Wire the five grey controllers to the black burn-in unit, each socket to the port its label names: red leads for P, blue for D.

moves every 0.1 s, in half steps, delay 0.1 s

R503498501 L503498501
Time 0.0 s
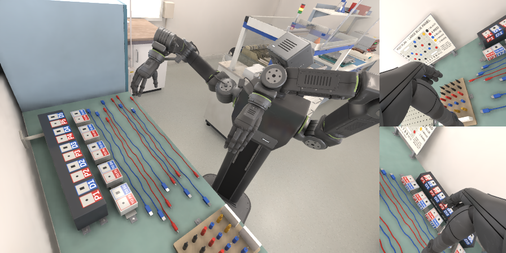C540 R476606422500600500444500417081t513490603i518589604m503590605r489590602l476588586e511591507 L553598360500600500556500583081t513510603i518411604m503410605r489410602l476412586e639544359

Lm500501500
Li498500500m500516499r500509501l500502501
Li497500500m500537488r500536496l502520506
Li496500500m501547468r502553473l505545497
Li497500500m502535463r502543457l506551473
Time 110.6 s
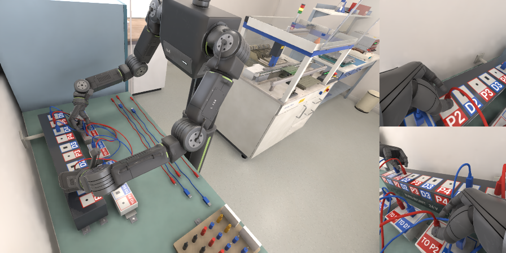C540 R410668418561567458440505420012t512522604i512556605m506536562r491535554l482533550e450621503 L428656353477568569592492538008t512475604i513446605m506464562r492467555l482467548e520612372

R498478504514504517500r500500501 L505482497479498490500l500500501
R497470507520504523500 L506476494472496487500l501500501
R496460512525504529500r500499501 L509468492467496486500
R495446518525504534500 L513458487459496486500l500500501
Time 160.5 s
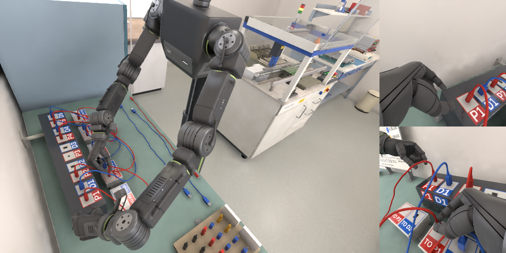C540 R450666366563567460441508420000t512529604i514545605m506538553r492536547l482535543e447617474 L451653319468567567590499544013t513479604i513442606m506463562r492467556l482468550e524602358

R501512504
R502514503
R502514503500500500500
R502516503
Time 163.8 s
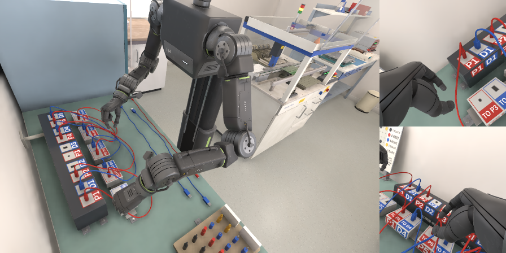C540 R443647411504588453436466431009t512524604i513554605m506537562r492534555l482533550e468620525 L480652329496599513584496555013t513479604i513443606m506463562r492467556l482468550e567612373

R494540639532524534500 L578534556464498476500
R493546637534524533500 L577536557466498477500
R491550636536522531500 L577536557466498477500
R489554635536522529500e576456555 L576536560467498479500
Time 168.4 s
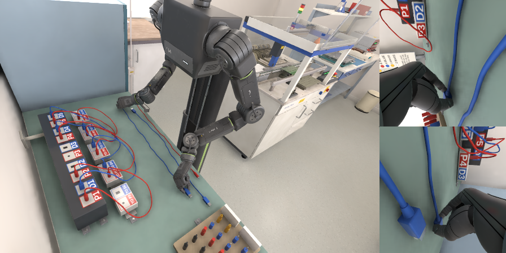C540 R431683490454567559421499439004t512527604i514550605m506537560r492534554l482533549e498613535 L529683364546567441579501562004t512474605i513450606m506463562r492467555l482468550e587613425

Rm500500497r500500498l500500498 Lt502488496i502510496
Rt502515495r500500498l500500498 Lt501493498i501506498m500500497r500500498l501500498
Rm500500497r500500498l500500498 Lt501494498r500500498
Lm500500497r500500498l500500498
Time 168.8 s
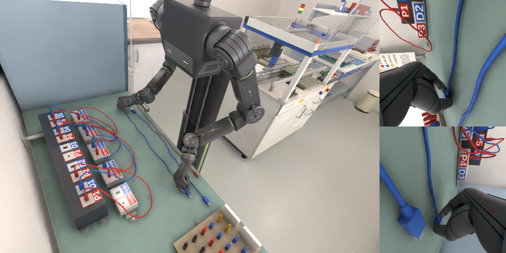C540 R431683490454567559421499439003t512528604i514550605m506537557r492534551l483533546e498613535 L529683364546567441579501562004t513473604i514450605m506463558r492467552l483468547e587613425

Rm500500498r500500498l500501498 Lr500500498l500500498
Rm500500498r500500498
Lm500499498r500499498l500499499
hold
Rm500501499r499501499l500501499 L499502498
L498502497
L498504497r500499499l500499499
Lt501491498i501508498
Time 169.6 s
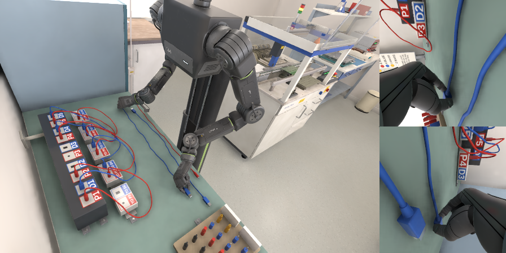C540 R431683490454567559421499439004t512528604i514550605m506538553r491534548l482534543e498613535 L529683364546567441579501562005t513474604i513450605m506462554r492466549l482467545e587613425

Rt503515495r500501499l500501499 Lt501489497i501509497m500500499l500499499
Lt502487496i502510496r500499499l500499499
Lt502485495i502512495
Lt502484495i502513495
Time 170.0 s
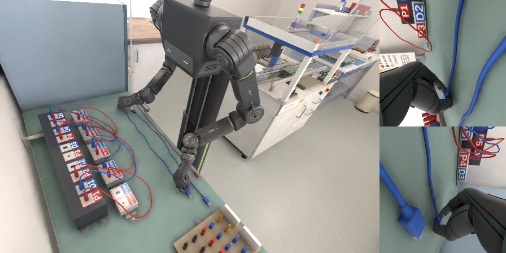C540 R431683490454567559421499439004t513528604i514550605m506538553r491535547l482535543e498613535 L528683364546567441579501562005t512474604i513451605m506462554r492465548l482465544e587613425

R499500498 L501502497t503483495i503514495r499499499
R499488496498500497500 L499494498503500501500
R499476488495500496500 L497484499506500501500
R500458476488500493500e498490516 L494476502511498502500
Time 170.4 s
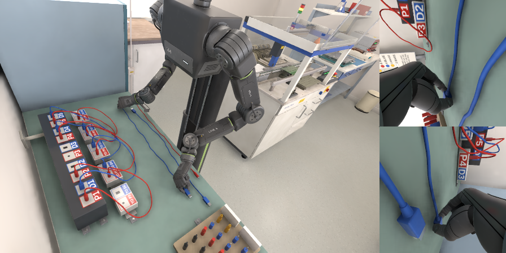C540 R431683490454567558421499439004t513528604i514550605m506538553r491535547l482535542e498612536 L528683364546567441579501562004t513473604i514451605m506462553r491464547l482465543e587613425

R500446461481500493500 L492468503517498503500t502488496i500513495m500500499
R502436446472500490500 L487464506525496505500t502493498i499509497
R502430431463502488500 L484460508531494506500t502494498i499507497
R502424417458500485500 L480458509534494508500i500507498m500500501
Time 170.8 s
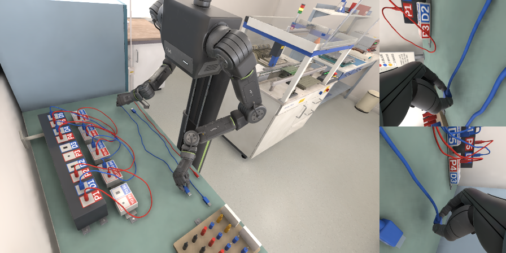C540 R431676485457574552421497439004t513528604i514550605m506538553r491535547l482535542e498611538 L527679364545572447578497563004t513473604i514450605m506462553r491464547l482465543e589611425

R500422403454500482500 L475456510537494512500i501506498r500500501
R498420393455498480500 L471454510537494516500t500493498
R498420386454498478500e475528463 L468452507538494520500
R497422381456498477500e469536454 L466450506537496523500
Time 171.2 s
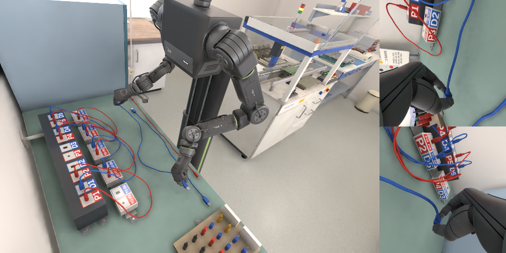C540 R432664471465587534420491441004t513528604i514550605m506538553r491535547l482535542e498612536 L524673366542583463576489564005t514473604i513450605m506462553r491464548l482465543e590611422

R496426380456496477500 L462450504537496526500
R494430376457496476500 L458448502535496527500
R493434375457494476500 L456448498535494527500e498504453
R492438373458494473500e444538420 L451448495536494529500
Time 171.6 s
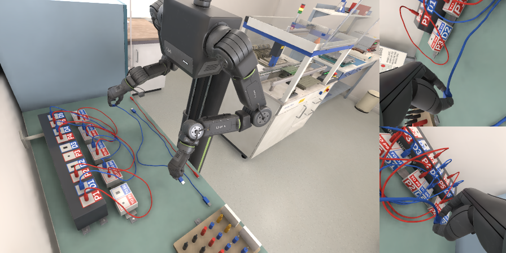C540 R431652449478597509419487443004t513528604i514550605m506538553r491535547l482535542e491620524 L517664368530594484576487564005t514473604i513450605m506462553r491464548l482465543e591611415

R491440371458494473500e429534423 L448450491536496529500
R488446371459494475500t503516495i501486495r500501500e415528424 L443450487534496530500
R487452369459494475500e407522425 L439452485536496531500
R484458369461494474500e399512428 L433454480536496531500
